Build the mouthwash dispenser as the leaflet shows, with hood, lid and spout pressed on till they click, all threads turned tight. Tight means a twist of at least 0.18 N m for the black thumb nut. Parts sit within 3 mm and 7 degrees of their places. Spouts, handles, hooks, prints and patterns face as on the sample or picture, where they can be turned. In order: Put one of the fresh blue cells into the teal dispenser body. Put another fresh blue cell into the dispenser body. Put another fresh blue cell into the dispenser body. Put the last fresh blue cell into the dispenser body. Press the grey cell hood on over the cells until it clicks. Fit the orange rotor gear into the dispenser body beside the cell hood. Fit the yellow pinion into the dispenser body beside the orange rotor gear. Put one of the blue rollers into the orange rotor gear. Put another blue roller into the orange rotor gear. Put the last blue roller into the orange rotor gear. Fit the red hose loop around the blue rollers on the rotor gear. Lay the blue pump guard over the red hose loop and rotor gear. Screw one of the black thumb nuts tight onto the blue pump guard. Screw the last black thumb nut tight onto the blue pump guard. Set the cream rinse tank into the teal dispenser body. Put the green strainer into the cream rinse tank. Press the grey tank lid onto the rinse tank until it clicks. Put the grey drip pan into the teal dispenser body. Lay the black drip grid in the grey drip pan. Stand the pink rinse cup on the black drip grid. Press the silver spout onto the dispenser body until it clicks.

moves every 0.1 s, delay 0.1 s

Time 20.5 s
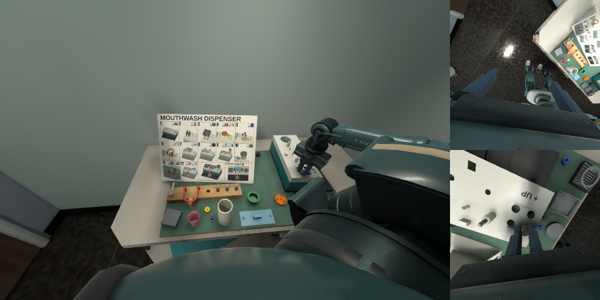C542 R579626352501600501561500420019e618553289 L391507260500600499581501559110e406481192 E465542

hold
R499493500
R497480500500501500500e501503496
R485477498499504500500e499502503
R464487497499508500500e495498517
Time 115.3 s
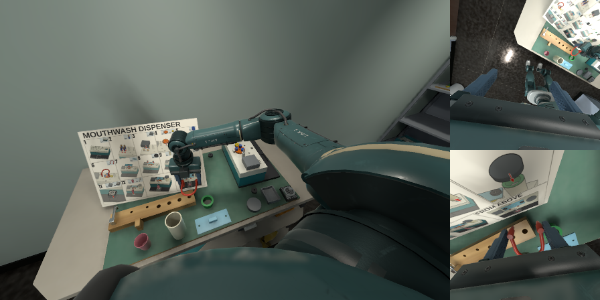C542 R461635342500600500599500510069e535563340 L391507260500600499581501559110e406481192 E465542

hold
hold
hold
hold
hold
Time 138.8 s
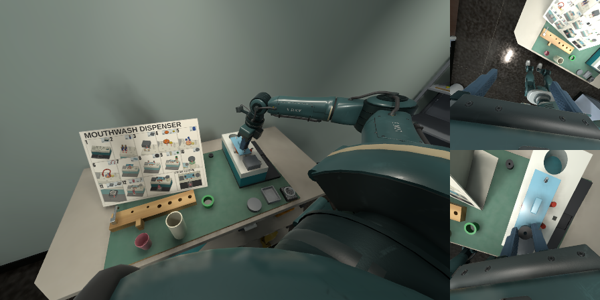C542 R519612376483598513562500579027e590547328 L391507260500600499581501559110e406481192 E465542

hold
hold
R500501498
hold
hold
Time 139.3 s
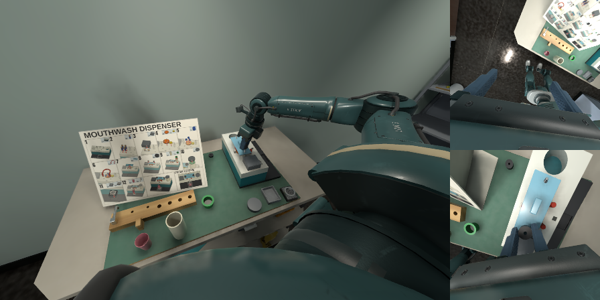C542 R519612376483598513562500579027e590547328 L391507260500600499581501559110e406481192 E465542

hold
R501501500500504500500
R502502500500508500500
R501502500
R500503500
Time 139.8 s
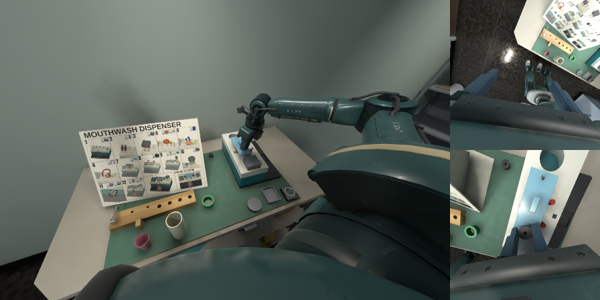C542 R519613376484598514567500574027e591547328 L391507260500600499581501559110e406481192 E465542

R500505500
R500506500
R500508500
R500508500
R500505500
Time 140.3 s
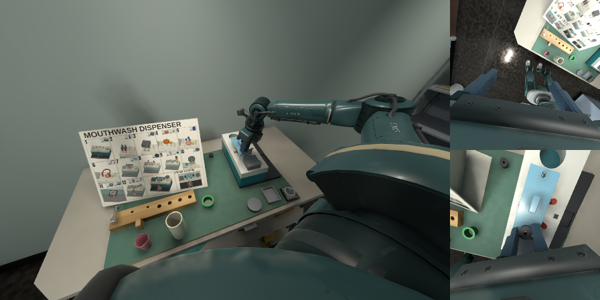C542 R519616376484598514567500574027e590548328 L391507260500600499581501559110e406481192 E465542

hold
hold
R500501500499500499510
R500501500499500499506
hold
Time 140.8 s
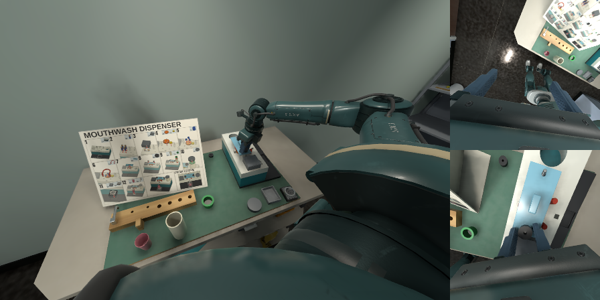C542 R519617376485598513567500574036e590548328 L391507260500600499581501559110e406481192 E465542

hold
R500500500499501499500
R500500499497502497500
R501500499495502495500
R501500499493502493500
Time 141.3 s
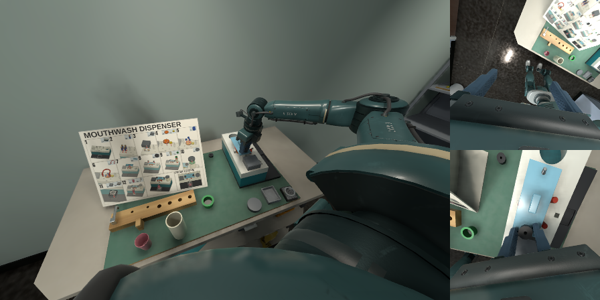C542 R520617376490599509569500573033e587548330 L391507260500600499581501559110e406481192 E465542

R501501499492502492500
R501501499494502494500
R501500499496502496500
hold
hold
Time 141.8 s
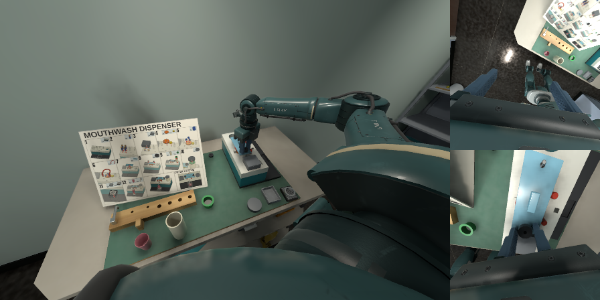C542 R520617375500600500571501570033e582549333 L391507260500600499581501559110e406481192 E465542

hold
hold
hold
R500501501
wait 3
R500500500500523500489
R500500500500546500500e499497501
